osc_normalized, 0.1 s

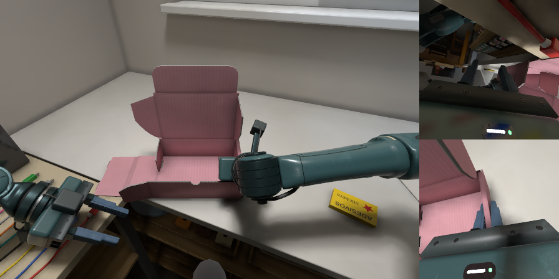R 470 -75 37, 73 0 -68, -1 -100 -1, 9. L 309 183 36, -1 -82 -58, 100 -1 0, 47. Base. Head 0 40. Camera 114 0 422, 77 0 -64, 0 -100 0

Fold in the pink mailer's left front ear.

[0.000, 0.000, 0.000, 0.000, 0.000, 0.000, 0.88, 0.000, 0.000, 0.000, 0.000, 0.000, 0.000, 0.15, 0.000, 0.000, 0.000, 0.000, 0.000]
